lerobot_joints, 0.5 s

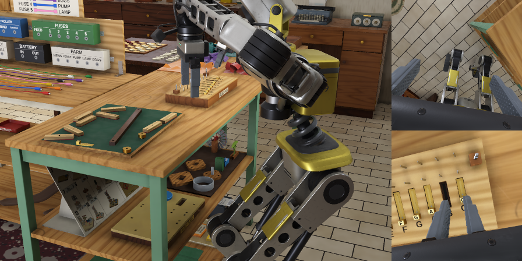R joints 89 131 -85 62 -80 77 -35, 15 -776 872, 28 -20 -94, -57 -82 0, 22. L joints 125 45 -89 113 124 -103 72, 333 160 1040, 0 0 -100, 0 -100 0, 110. Torso joints 290. Base. Camera 571 1342 1371, -20 -92 -35, -98 21 1
{"right_j1.pos": 89.3, "right_j2.pos": 130.9, "right_j3.pos": -85.1, "right_j4.pos": 62.4, "right_j5.pos": -80.3, "right_j6.pos": 77.4, "right_j7.pos": -34.9, "right_grip.pos": 20, "left_j1.pos": 124.8, "left_j2.pos": 45.4, "left_j3.pos": -88.7, "left_j4.pos": 113.5, "left_j5.pos": 123.5, "left_j6.pos": -103.3, "left_j7.pos": 72.4, "left_grip.pos": 100, "t1.pos": 290.0, "forward.pos": 0.0, "left.pos": 0.0, "turn_left.pos": 0.0}

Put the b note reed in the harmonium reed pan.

{"right_j1.pos": 87.7, "right_j2.pos": 131.1, "right_j3.pos": -83.1, "right_j4.pos": 62.7, "right_j5.pos": -79.8, "right_j6.pos": 78.6, "right_j7.pos": -34.4, "right_grip.pos": 20, "left_j1.pos": 124.9, "left_j2.pos": 45.4, "left_j3.pos": -88.7, "left_j4.pos": 113.4, "left_j5.pos": 123.5, "left_j6.pos": -103.3, "left_j7.pos": 72.4, "left_grip.pos": 100, "t1.pos": 290.1, "forward.pos": 0.0, "left.pos": 0.0, "turn_left.pos": 0.0}
